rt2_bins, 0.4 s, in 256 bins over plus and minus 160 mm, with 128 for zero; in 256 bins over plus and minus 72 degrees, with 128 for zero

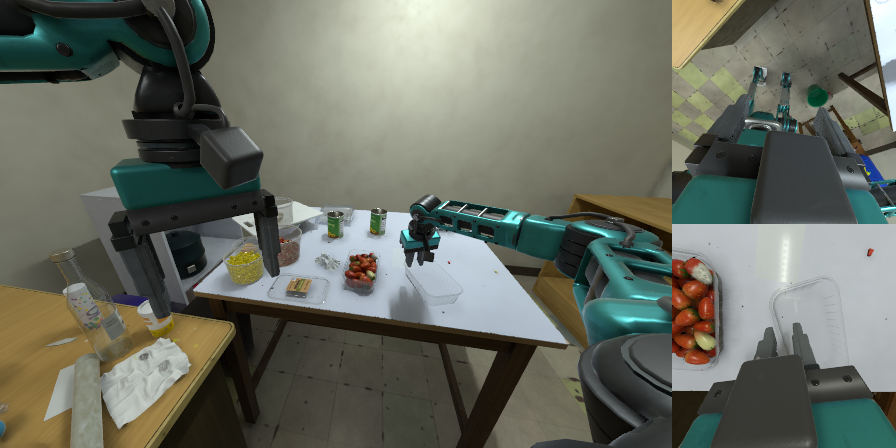R 463 -590 89, 21 -27 -94, -51 -85 13, 26. L 341 -62 332, 0 0 -100, 0 -100 0, 94. Camera 116 -52 481, 75 -52 -41, -57 -82 0

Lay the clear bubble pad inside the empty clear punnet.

0 187 78 134 127 108 106 185 128 128 128 128 128 128 0
